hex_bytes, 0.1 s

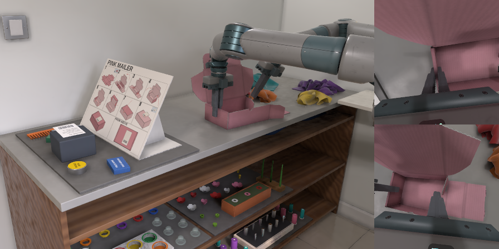R 315 438 1572, -40 91 14, 79 26 55, 0. L 135 491 1450, 0 100 0, 83 0 56, 8. Base. Camera 1381, 1 35 94, 100 -2 0

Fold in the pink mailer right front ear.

70A85D7827F079A807FF7800800800800800800FFF800800800
